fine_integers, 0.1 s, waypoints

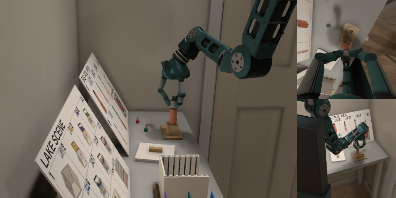R 462 -140 133, 0 0 -100, -85 -52 0, 20, tips 0 -19 152, 15 9 152, -16 9 152. Base. Camera -128 834 511, 56 -77 -31, -80 -59 3
46248,-14030,13256,-27389,15374,93,1999,0,-1869,15235,1489,860,15190,-1645,950,15215,0,0,0

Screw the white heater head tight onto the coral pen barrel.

46357,-13952,13328,-22751,21633,89,605,0,-658,14743,317,176,14575,-256,114,14482,66,0,-4
